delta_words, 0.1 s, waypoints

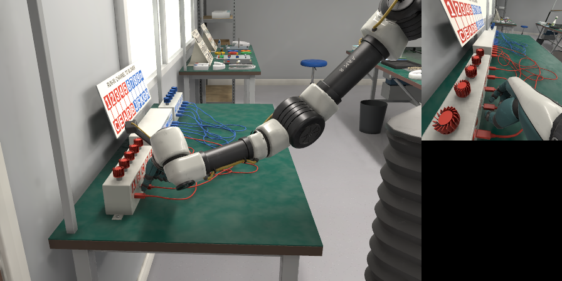R -176 458 906, -50 85 15, 27 0 96, 9, tips 12 30 124, 15 65 126, 7 44 66, -10 42 59, -22 41 53. Base. Camera 507, 0 35 94, 100 1 0

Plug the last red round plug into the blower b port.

R right 1 down 1 away 1 close 1t501500500i500499500m500500505r500499505l501499504 B500500500
